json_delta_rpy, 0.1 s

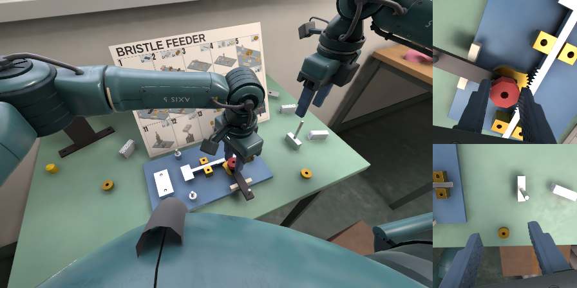R 398 -299 982, 0 -1 -100, 39 -92 0, 52. L 362 -116 863, 0 0 -100, 93 37 0, 32. Base. Head -12 50. Camera 104 -16 1257, 63 -13 -77, -21 -98 0

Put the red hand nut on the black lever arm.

{"left": {"grip": 0.40}}
